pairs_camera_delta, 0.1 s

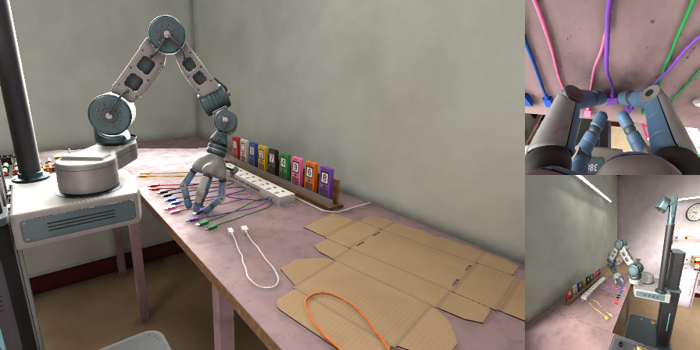R -191 91 1018, -31 95 -4, 7 -2 -100, 31, tips 0 -25 157, 25 0 157, 0 25 157, -25 0 157. Base. Camera 416, 1 -95 -30

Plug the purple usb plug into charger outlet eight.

position x=+0 y=+0 z=+0 grip=+5 thumb thumb_x=+0 thumb_y=-4 thumb_z=+1 index index_x=+5 index_y=+0 index_z=+1 middle middle_x=+0 middle_y=+1 middle_z=+0 ring ring_x=-1 ring_y=+0 ring_z=+0
